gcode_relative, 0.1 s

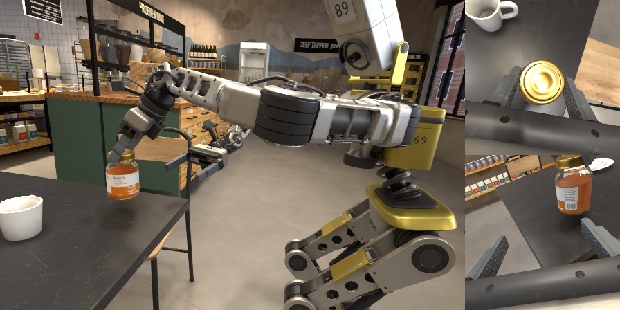R 515 209 81, 40 89 -22, 91 -41 0, 104. L 636 297 140, 56 8 -82, 15 -99 0, 60. Camera 269 824 310, 18 -95 -26, -98 -21 6

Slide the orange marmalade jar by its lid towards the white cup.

T2 G91 G1 X20.2 Y1.5 Z-0.5 A0.2 B0.1 C1.1 S50.1
